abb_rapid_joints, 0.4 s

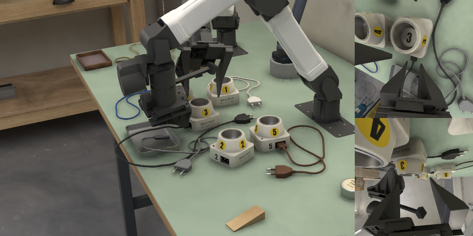R joints 58 28 94 5 77 -21, 335 184 883, 23 78 -58, -97 16 -16, 75. L joints 3 33 84 67 69 7, 402 216 840, -10 -35 -93, -9 94 -34, 30. Camera 801 1421 1470, -27 -85 -44, -94 34 -7
T_ROB_R: MoveAbsJ [58.0,28.1,93.5,4.7,77.1,-20.8], vmax, fine, tool0;
T_ROB_R: g_MoveTo 75.0;
T_ROB_L: MoveAbsJ [3.2,33.1,84.3,67.5,69.2,6.5], vmax, fine, tool0;
T_ROB_L: g_MoveTo 30.2;

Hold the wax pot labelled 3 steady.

T_ROB_R: MoveAbsJ [57.5,30.4,96.2,0.2,75.9,-21.6], vmax, fine, tool0;
T_ROB_L: MoveAbsJ [3.3,33.1,85.1,67.5,68.9,6.4], vmax, fine, tool0;
